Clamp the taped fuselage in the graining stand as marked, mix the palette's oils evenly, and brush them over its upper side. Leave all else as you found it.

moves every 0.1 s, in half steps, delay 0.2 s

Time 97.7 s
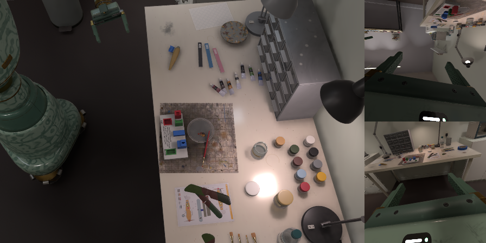C564 R351790331597522514516493402110e250768377 L439779481531516406594481528110e357772564

hold
B501499501
B503497502
B507495504
B511492506
B514489508
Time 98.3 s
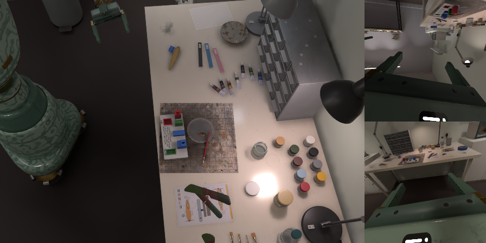C564 R352790331597522514516492402110e250768376 L439779480531515406594481528110e357772563

B517487510
B520485512
B523482514
B525480515
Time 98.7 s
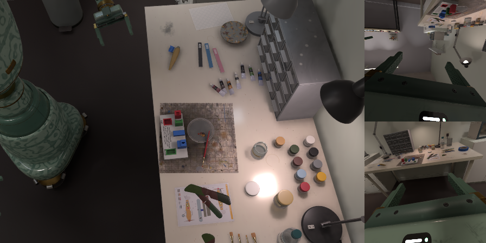C564 R361790325596522517519493402110e256768369 L443779477534515407593481530110e359772558

B528478517
B530477518
B533475520
B535473521
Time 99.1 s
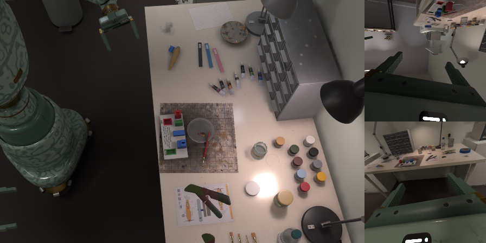C564 R375790316595522522524493403110e268768355 L450779471538516409592481535110e362772549

B536473521
B537472522
B537471522
B539470523
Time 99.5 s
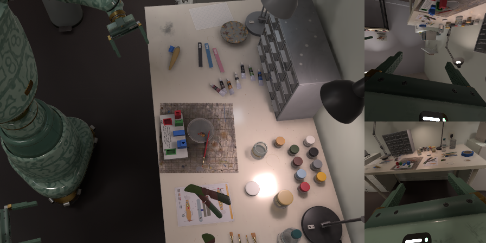C564 R396790304594522528530493405110e286768337 L461779465544516411589481541110e367772537

B539471523
B538471523
B537471523
B538471523
